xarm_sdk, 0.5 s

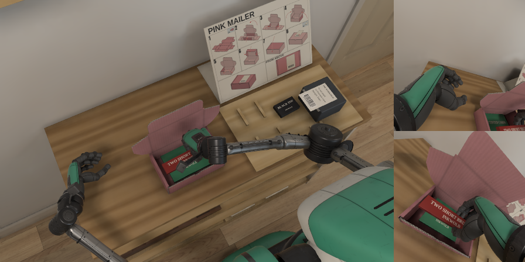R 506 150 907, -3 0 -100, 100 7 -3, 31, tips 15 23 124, 21 69 125, 4 69 125, -13 68 121, -27 65 110. L 578 418 970, 23 -83 -50, -96 -27 0, 28, tips 15 -25 124, 21 -68 125, 4 -69 125, -12 -69 122, -27 -71 109. Base. Camera 90 361 2004, 39 -21 -90, -45 -89 1
right.set_servo_cartesian([505.5, 149.8, 907.0, -178.4, -0.2, 94.2])
right.set_gripper_position(276)
right.move_thumb(14.7, 22.9, 124.1)
right.move_index(20.9, 68.9, 125.5)
right.move_middle(4.2, 69.2, 124.8)
right.move_ring(-12.8, 68.3, 121.4)
right.move_little(-27.3, 65.5, 109.5)
left.set_servo_cartesian([577.6, 418.1, 970.2, -179.6, -60.1, -74.8])
left.set_gripper_position(251)
left.move_thumb(15.1, -25.1, 124.0)
left.move_index(20.8, -68.1, 125.4)
left.move_middle(4.2, -68.8, 124.9)
left.move_ring(-12.2, -69.2, 121.9)
left.move_little(-27.2, -71.1, 109.4)
base.move(0.0, 0.0, 0.0)

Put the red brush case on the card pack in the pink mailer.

right.set_servo_cartesian([515.5, 149.6, 850.1, -178.3, -0.3, 93.7])
right.set_gripper_position(147)
right.move_thumb(15.2, 36.7, 121.0)
right.move_index(20.2, 60.2, 123.5)
right.move_middle(4.4, 65.7, 123.8)
right.move_ring(-12.4, 66.5, 120.9)
right.move_little(-27.4, 66.1, 109.5)
left.set_servo_cartesian([577.9, 418.1, 970.3, -179.6, -60.0, -74.8])
left.set_gripper_position(248)
left.move_thumb(15.3, -25.0, 124.0)
left.move_index(20.8, -68.2, 125.4)
left.move_middle(4.0, -68.1, 124.9)
left.move_ring(-12.2, -69.1, 122.0)
left.move_little(-28.0, -71.4, 109.4)
base.move(0.0, -0.1, 0.0)
